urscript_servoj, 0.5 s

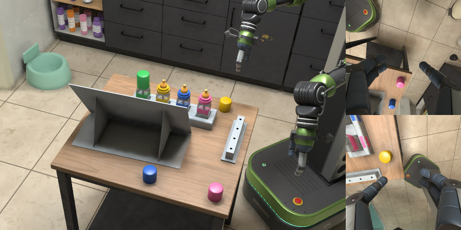R joints -7 -15 112 22 -63 145, 418 -145 193, 0 0 -100, -78 -62 0, 65, tips 0 -42 145, 12 41 146, -12 40 146. L joints 12 14 82 -29 -66 -133, 581 375 205, 0 1 -100, 58 82 1, 65, tips 0 42 145, 12 -41 146, -12 -41 146. Torso joints 844. Base. Camera 1447 1023 1299, -39 -63 -68, -87 49 4
servoj([-0.1268, -0.2588, 1.9488, 0.3837, -1.0986, 2.5243]) # right
rq_move(123) # right
set_thumb([0.000, -0.042, 0.145]) # right
set_index([0.012, 0.041, 0.146]) # right
set_middle([-0.012, 0.040, 0.146]) # right
servoj([0.2140, 0.2412, 1.4232, -0.4985, -1.1548, -2.3157]) # left
rq_move(123) # left
set_thumb([0.000, 0.042, 0.145]) # left
set_index([0.012, -0.041, 0.146]) # left
set_middle([-0.012, -0.041, 0.146]) # left
set_torso([0.844])
set_base([0.000, 0.000, 0.0000])

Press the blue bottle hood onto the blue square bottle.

servoj([-0.1250, -0.2555, 1.9448, 0.3850, -1.0996, 2.5230]) # right
set_middle([-0.012, 0.041, 0.146]) # right
servoj([0.2126, 0.2450, 1.4171, -0.5002, -1.1546, -2.3140]) # left
rq_move(122) # left
set_middle([-0.012, -0.041, 0.147]) # left
set_base([0.046, 0.090, -0.2164])
